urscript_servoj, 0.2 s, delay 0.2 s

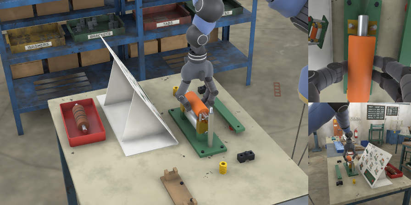R joints 132 35 -124 122 -67 24 1, 643 -175 114, 0 0 -100, -99 17 0, 35, tips 0 -29 176, 15 29 178, -15 29 178. Torso joints 517. Base. Camera 1438 1013 1034, -39 -75 -54, -87 48 -3
servoj([2.3044, 0.6175, -2.1564, 2.1293, -1.1660, 0.4198, 0.0227])
rq_move(196)
set_thumb([0.000, -0.029, 0.176])
set_index([0.015, 0.029, 0.178])
set_middle([-0.015, 0.029, 0.178])
set_torso([0.517])
set_base([0.000, 0.000, 0.0000])

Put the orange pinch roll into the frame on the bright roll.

servoj([2.2970, 0.6185, -2.1569, 2.1298, -1.1630, 0.4102, 0.0237])
rq_move(221)
set_thumb([0.000, 0.000, 0.164])
set_index([0.015, 0.005, 0.170])
set_middle([-0.015, 0.005, 0.170])
